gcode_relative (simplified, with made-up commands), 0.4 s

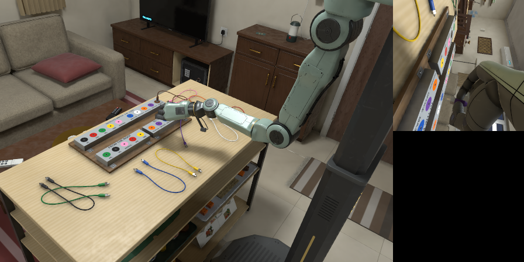R 701 61 117, 85 -21 -48, 31 94 15, 0, tips 22 42 129, 25 67 131, 8 54 76, -14 52 67. Base. Camera -179 964 931, 49 -65 -58, -76 -64 9

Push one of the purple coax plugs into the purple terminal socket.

G91 G1 X3.2 Y1.5 Z-0.3 A-1.8 B-1.1 C0.7 S0.0
